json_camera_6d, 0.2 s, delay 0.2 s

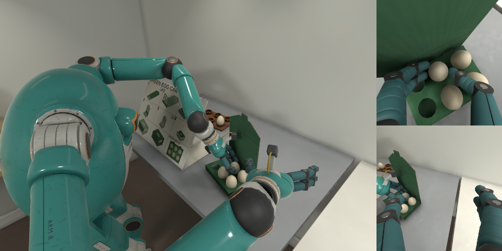R 222 104 541, 54 -13 83, 84 10 -53, 126, tips 0 -75 145, 12 74 147, -12 74 146. L 172 152 842, 60 69 40, -8 55 -83, 36, tips 0 26 146, 12 -25 146, -12 -29 147. Base. Camera 644, -6 -84 -54
{"right": {"position": [0.222, 0.104, 0.541], "rotation": [0.018, -0.986, -0.167, 0.843, 0.105, -0.528], "gripper": 0.126, "thumb": [0.000, -0.075, 0.145], "index": [0.012, 0.074, 0.147], "middle": [-0.012, 0.074, 0.146]}, "left": {"position": [0.172, 0.152, 0.842], "rotation": [0.798, -0.468, -0.380, -0.076, 0.547, -0.833], "gripper": 0.036, "thumb": [0.000, 0.026, 0.146], "index": [0.012, -0.025, 0.146], "middle": [-0.012, -0.029, 0.147]}, "base": [0.000, 0.000, 0.000]}

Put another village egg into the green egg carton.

{"right": {"position": [0.222, 0.104, 0.541], "rotation": [0.018, -0.986, -0.167, 0.843, 0.105, -0.528], "gripper": 0.126, "thumb": [0.000, -0.076, 0.145], "index": [0.012, 0.074, 0.147], "middle": [-0.012, 0.074, 0.147]}, "left": {"position": [0.169, 0.138, 0.834], "rotation": [0.798, -0.468, -0.380, -0.076, 0.547, -0.834], "gripper": 0.038, "thumb": [0.000, 0.028, 0.146], "index": [0.012, -0.027, 0.146], "middle": [-0.012, -0.027, 0.147]}, "base": [0.000, 0.000, 0.000]}
